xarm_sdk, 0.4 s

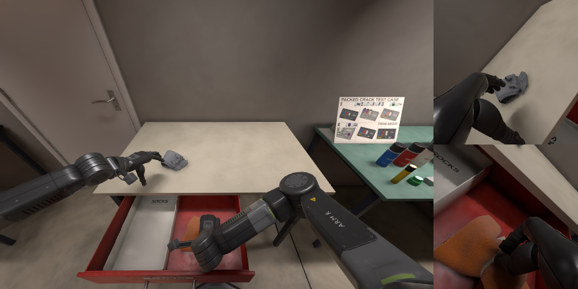R 333 40 51, 4 0 -100, 100 0 4, 5, tips 20 33 125, 21 54 127, 4 52 128, -13 47 122, -28 49 109. L 503 263 242, 23 -11 -97, -88 40 -26, 96, tips 15 12 123, 21 -106 124, 4 -106 126, -13 -107 121, -28 -104 102. Base. Camera 93 2 713, 78 -1 -63, -2 -100 0
right.set_servo_cartesian([332.6, 39.9, 51.5, 177.8, 0.0, 89.9])
right.set_gripper_position(48)
right.move_thumb(19.6, 32.6, 124.9)
right.move_index(21.2, 54.0, 126.7)
right.move_middle(4.2, 52.0, 127.9)
right.move_ring(-12.7, 47.3, 122.0)
right.move_little(-27.6, 49.0, 108.8)
left.set_servo_cartesian([502.8, 263.4, 242.4, -165.2, 0.0, -114.7])
left.set_gripper_position(850)
left.move_thumb(14.9, 12.1, 123.0)
left.move_index(21.4, -105.6, 124.0)
left.move_middle(3.9, -106.0, 125.7)
left.move_ring(-12.6, -106.8, 121.4)
left.move_little(-28.4, -104.3, 102.2)
base.move(0.0, 0.0, 0.0)

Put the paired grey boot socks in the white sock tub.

right.set_servo_cartesian([329.0, 39.6, 27.2, 177.9, 0.0, 89.8])
right.set_gripper_position(0)
right.move_thumb(21.3, 77.8, 100.6)
right.move_index(18.3, 24.4, 111.8)
right.move_middle(5.2, 35.0, 117.8)
right.move_ring(-12.4, 47.4, 122.0)
right.move_little(-27.5, 49.3, 108.8)
left.set_servo_cartesian([600.9, 238.6, 243.8, -175.7, -0.1, -127.6])
left.move_thumb(15.0, 11.9, 122.9)
left.move_index(21.3, -105.4, 124.8)
left.move_middle(3.8, -106.2, 125.7)
left.move_ring(-12.5, -106.9, 121.1)
left.move_little(-28.3, -104.6, 102.6)
base.move(-0.1, 0.0, 0.0)
